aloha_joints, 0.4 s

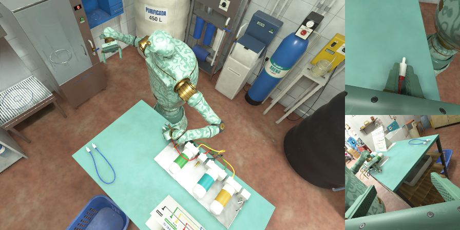R joints -11 52 50 133 -79 92 -51, 331 -286 217, 33 89 -31, 86 -41 -29, 110. L joints -30 48 37 137 -113 109 -102, 256 287 21, 2 -69 -73, -100 -2 -1, 14. Torso joints 281. Base. Camera 636 741 1186, -36 -38 -85, -82 56 9
[-0.515, 0.836, 0.641, 2.391, -1.980, 1.902, -1.785, 0.13, -0.199, 0.904, 0.869, 2.320, -1.371, 1.609, -0.884, 1.00, 0.281, 0.000, 0.000, 0.000]

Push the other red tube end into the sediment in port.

[-0.538, 0.790, 0.966, 2.384, -1.801, 2.118, -1.819, 0.00, -0.202, 0.902, 0.865, 2.318, -1.374, 1.609, -0.890, 1.00, 0.283, 0.000, 0.000, 0.000]
